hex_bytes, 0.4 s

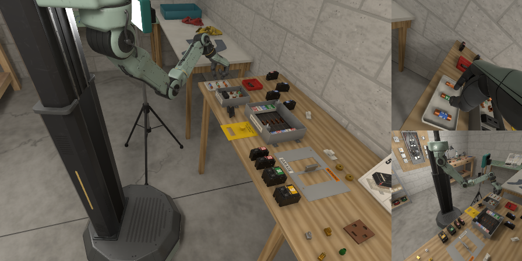R 168 671 1296, 1 100 0, 98 -1 18, 10, tips 19 36 149, 21 76 150, 7 52 89, -13 48 79. Base. Camera 735, 3 65 76, 100 -4 0

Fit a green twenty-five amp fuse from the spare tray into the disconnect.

7F67ED8B38068027D8E9F800800800800800800800800800800800800800800800
